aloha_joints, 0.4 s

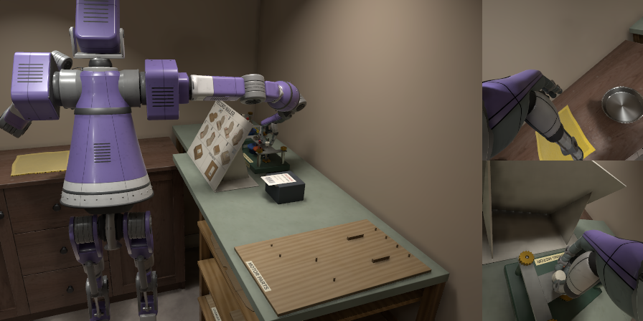R joints 107 89 -124 42 150 -82 -109, 260 -640 123, -3 2 -100, 64 77 0, 14, tips 15 30 124, 24 59 126, 6 59 125, -10 43 56. L joints 59 31 -26 116 34 -108 36, 496 175 246, 0 0 -100, -100 0 0, 96, tips 15 12 123, 21 -106 124, 4 -106 125, -13 -107 122. Torso joints 515. Base. Camera -1296 -151 725, 89 -21 -39, -22 -98 4
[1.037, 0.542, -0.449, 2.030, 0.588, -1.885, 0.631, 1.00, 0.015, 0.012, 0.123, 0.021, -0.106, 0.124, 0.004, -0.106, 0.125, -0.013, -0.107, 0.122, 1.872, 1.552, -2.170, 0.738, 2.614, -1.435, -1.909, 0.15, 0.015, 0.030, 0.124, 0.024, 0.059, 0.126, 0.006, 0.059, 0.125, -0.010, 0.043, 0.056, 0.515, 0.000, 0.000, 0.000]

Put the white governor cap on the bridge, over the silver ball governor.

[1.037, 0.542, -0.449, 2.030, 0.588, -1.885, 0.631, 1.00, 0.015, 0.012, 0.123, 0.021, -0.106, 0.124, 0.004, -0.106, 0.125, -0.013, -0.107, 0.122, 1.812, 1.521, -2.202, 0.705, 2.699, -1.421, -1.952, 0.00, 0.017, 0.044, 0.120, 0.022, 0.049, 0.123, 0.006, 0.055, 0.124, -0.010, 0.043, 0.055, 0.515, 0.000, 0.000, 0.000]
